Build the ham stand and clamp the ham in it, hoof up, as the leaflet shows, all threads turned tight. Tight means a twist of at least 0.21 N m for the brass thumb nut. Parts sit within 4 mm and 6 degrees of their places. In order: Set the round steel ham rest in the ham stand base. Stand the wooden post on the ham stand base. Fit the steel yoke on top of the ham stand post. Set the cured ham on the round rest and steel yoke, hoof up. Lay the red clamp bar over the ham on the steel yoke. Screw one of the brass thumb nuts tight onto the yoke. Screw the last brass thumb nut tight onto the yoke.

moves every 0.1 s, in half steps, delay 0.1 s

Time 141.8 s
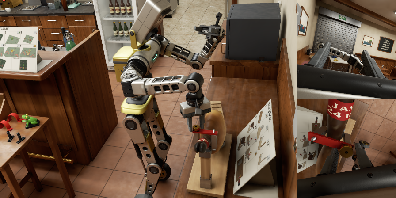C532 R529694494501600501406501465038e467655527 L553627602450461423416499555070e556707680

R498500499500392500500
R500500500500392500500
R500502500498392499500e500498500
R500500500498390499500
R500498500499390497500
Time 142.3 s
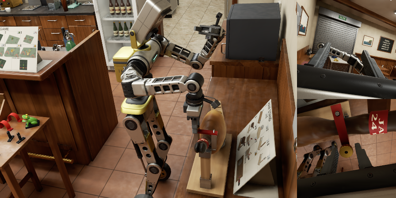C532 R529694494501600501480501402038e467656527 L553627602450460423416499555070e556707680

R500500500499392497500
R500502500498392499500
R500500500498390499500
R500500500500390500500e502496501
R500500500500392500500
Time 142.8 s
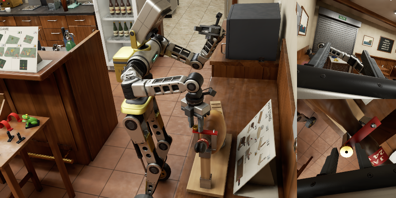C532 R529694494501600501573500432038e467657526 L553627602450460423416499555070e556707680

R500500500498392499500
R500500500498392499500
R500500500498390499500
R500500500498390499500
R500500500500392500500e501496503
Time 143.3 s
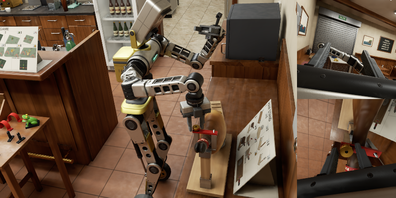C532 R529694494501600501596499527038e467658526 L553627602450460423416499555070e556707680

R500500500500400500500
R500498500498436499500
R500500500500476500500
hold
hold
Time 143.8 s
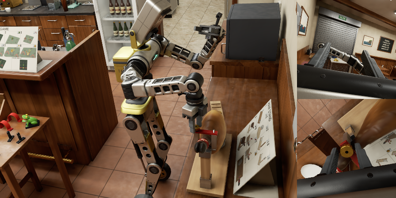C532 R529694494501600501565499576038e467658526 L553627602450460423416499555070e556707680

R500500500500546500462
R500500500500592500500
R500502500502610501500
R500502500502606501500
R500502500502582501500e499494502
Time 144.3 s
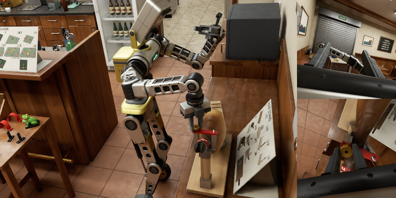C532 R529694494501600501598499522027e467658526 L553627602450460423416499555070e556707680

R500502500500560500500
R500502500500570500500
R500502500502592501500
R500502500502602501500
R500502500502604501500
